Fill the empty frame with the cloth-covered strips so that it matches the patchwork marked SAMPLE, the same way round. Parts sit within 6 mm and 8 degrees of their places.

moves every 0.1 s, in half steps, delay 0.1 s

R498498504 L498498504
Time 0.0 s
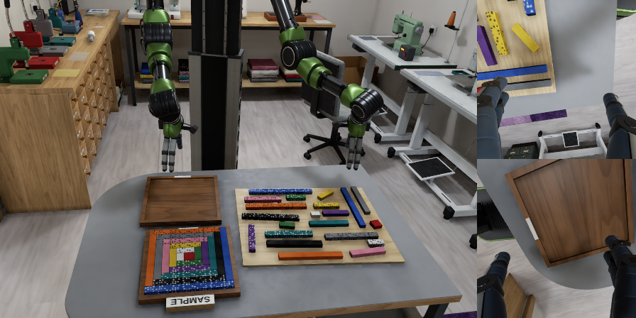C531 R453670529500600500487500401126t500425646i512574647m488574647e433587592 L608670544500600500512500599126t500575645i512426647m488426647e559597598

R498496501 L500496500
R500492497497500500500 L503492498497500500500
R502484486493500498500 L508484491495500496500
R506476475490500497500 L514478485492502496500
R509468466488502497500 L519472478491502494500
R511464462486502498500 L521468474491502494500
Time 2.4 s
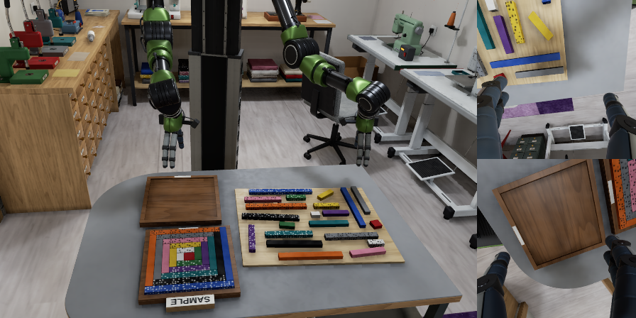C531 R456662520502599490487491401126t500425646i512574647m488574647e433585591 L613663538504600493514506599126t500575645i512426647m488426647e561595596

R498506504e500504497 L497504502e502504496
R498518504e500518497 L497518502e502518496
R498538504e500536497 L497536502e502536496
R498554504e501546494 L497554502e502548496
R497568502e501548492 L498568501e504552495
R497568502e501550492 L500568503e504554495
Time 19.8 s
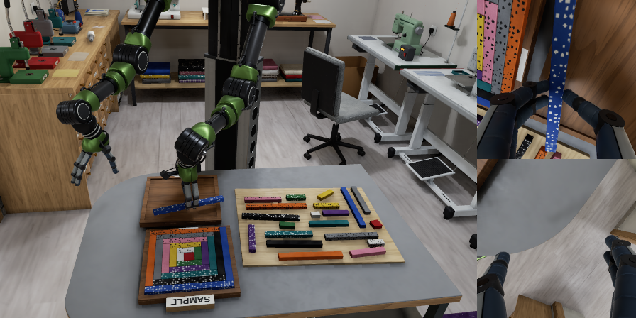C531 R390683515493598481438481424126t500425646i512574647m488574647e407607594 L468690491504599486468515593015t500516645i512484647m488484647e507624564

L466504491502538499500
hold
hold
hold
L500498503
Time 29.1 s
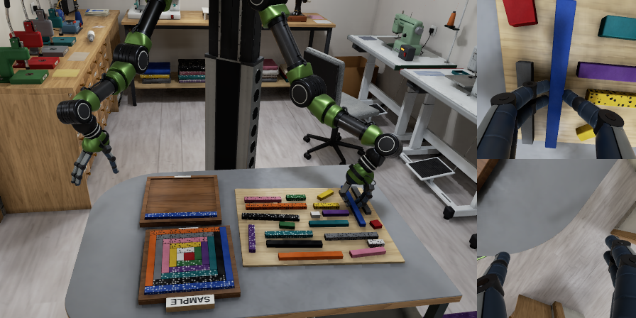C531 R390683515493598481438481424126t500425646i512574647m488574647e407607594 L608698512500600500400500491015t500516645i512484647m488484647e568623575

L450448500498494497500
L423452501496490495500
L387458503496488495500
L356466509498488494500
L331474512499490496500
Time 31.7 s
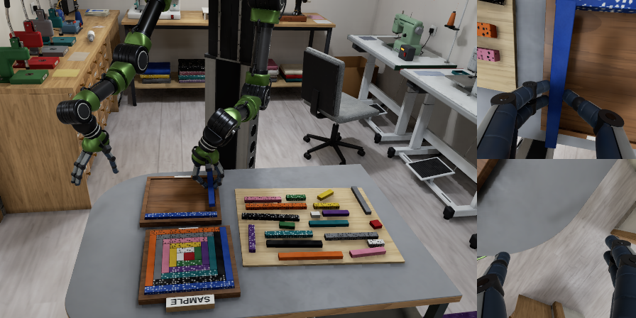C531 R390683515493598481438481424126t500425646i512574647m488574647e407607594 L485691520514599502402515488015t500516645i512484647m488484647e523641603

hold
L501500502
hold
hold
L502510499502500499500
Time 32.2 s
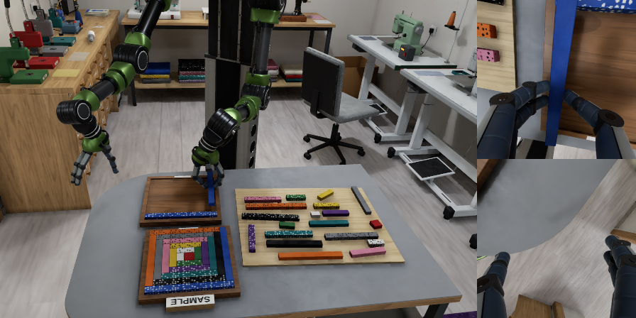C531 R390683515493598481438481424126t500425646i512574647m488574647e407607594 L485691520514599502402514488015t500516645i512484646m488484647e523641603

L502520499503500498500
L500526497
L502524499503500498500
L502516499
L504508495
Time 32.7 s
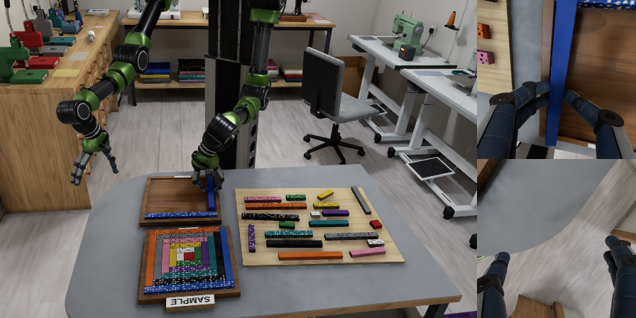C531 R390683515493598481438481424126t500425646i512574647m488574647e407607594 L485695520516599503402516489015t500516645i512484646m488484647e523641602

L505502494
L504500492
hold
hold
L500504500
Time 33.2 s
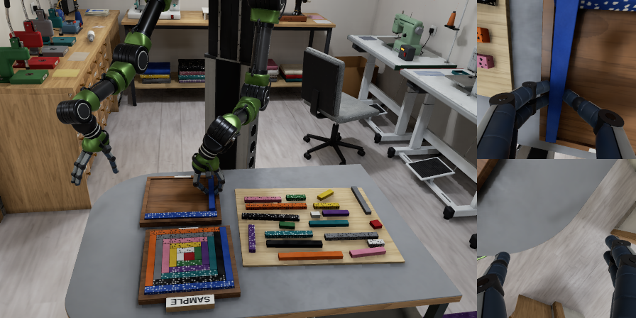C531 R390683515493598481438481424126t500425646i512574647m488574647e407607594 L486696518516599504402516489015t500516645i512484646m488484647e522641600

L501508502
L501510502
Li500508498m500508497
hold
hold
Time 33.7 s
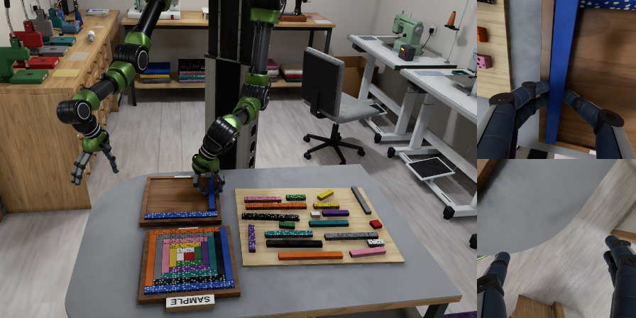C531 R390683515493598481438481424126t500425646i512574647m488574647e407607594 L486697519516599504402516489015t500516645i512484646m488483647e522641600

hold
L500500500
hold
hold
hold
Lt500495499i500506499m500506498
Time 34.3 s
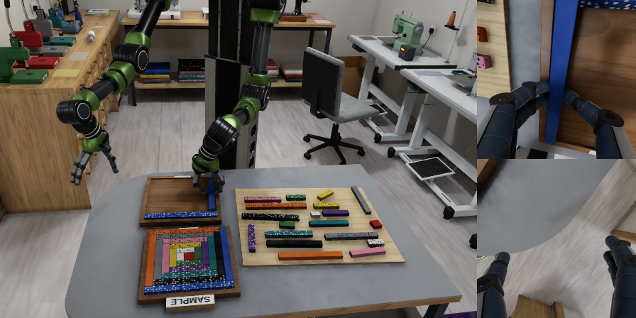C531 R390683515493598481438481424126t500425646i512574647m488574647e407607594 L486697519516599504402516489015t500515645i512484646m488483647e522641600

Lt500499500i500502500m500502500
Lt500501500i500499500m500499500
Lt500502500i500498500m500498500
L501500502t500503500i500496500m500496500
hold
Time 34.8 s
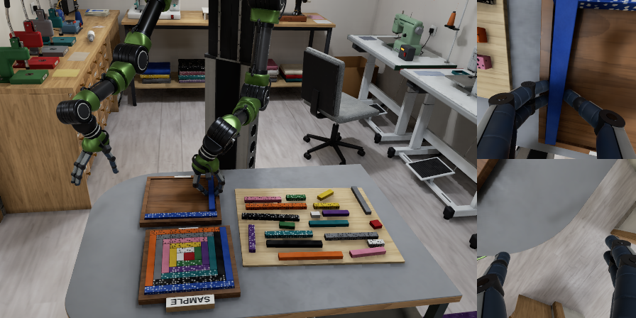C531 R390683515493598481438481424126t500425646i512574647m488574647e407607594 L486697518516599504402516489019t500518646i512482647m488482647e522641600

Lt500503500i500498500m500498500
hold
L500496503
L500492500t500501500
L502484499500498500500
L510470497498494501500
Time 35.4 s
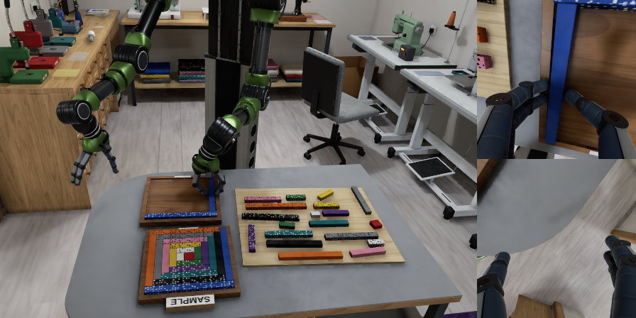C531 R390683515493598481438481424126t500425646i512574647m488574647e407607594 L486697519516599504402516489025t500521646i512480647m488479647e522641600

L522460493500486503500
L544456485498472504500
L566460475498454504500
L593466464496436505500
L616472455496420508500
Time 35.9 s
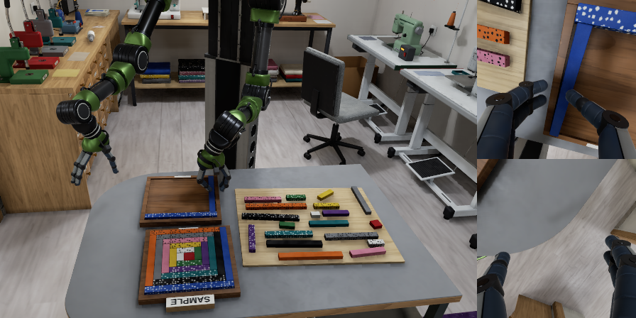C531 R390683515493598481438481424126t500425646i512574647m488574647e407607594 L491690516513599505404514476025t500521646i512480647m488479647e524641601

L634482449496410508500
L645492446493404508500
L648504443491400504500
L649512445490400503500
L646518445490404503500
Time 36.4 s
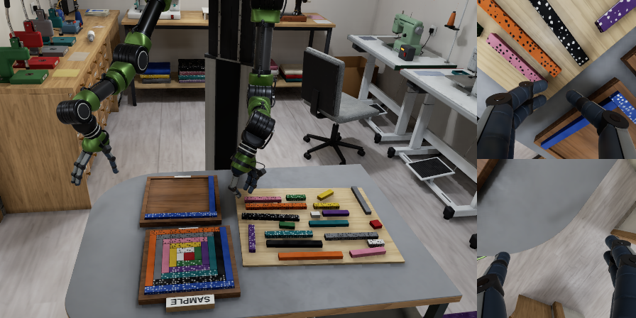C531 R390683515493598481438481424126t500425646i512574647m488574647e407607594 L516687506504600507434508426025t500521646i512480647m488479647e528641601

L640522447488410501500
L622522453490422500500
L601520461490436497500
L572516473493454498500
L548512484495470496500
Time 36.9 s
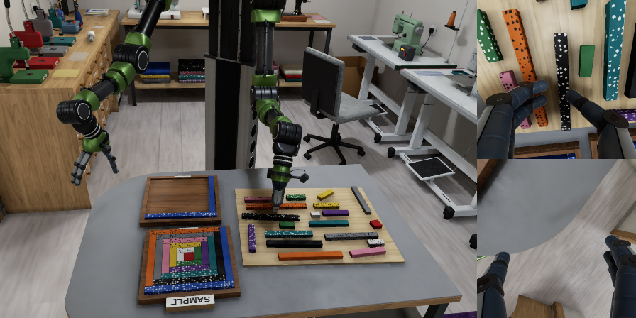C531 R390683515493598481438481424126t500425646i512574647m488574647e407607594 L542692495499600502487502401025t500521646i512480647m488479647e531640597

L526506491496484498500
L512500499
hold
L500498503
hold
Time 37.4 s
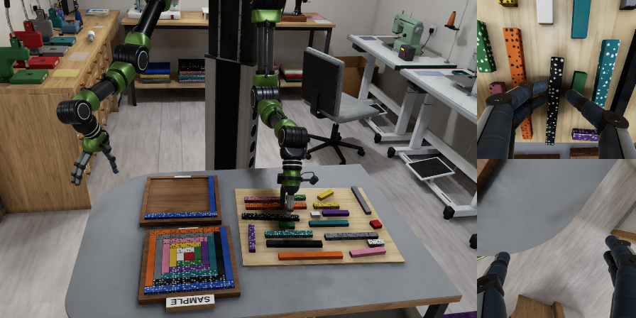C531 R390683515493598481438481424126t500425646i512574647m488574647e407607594 L549693493499600500500500400025t500521646i512480647m488479647e532640596

hold
hold
hold
L498498504
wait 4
L501508504
L501518504500498500500
L502528506
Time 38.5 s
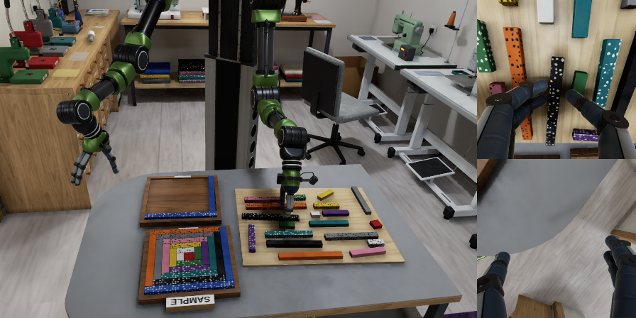C531 R390683515493598481438481424126t500425646i512574647m488574647e407607594 L549694493500600500500500400025t500521646i512480647m488479647e532640596

L502530503
L501526502
L500520503
L498512501
hold
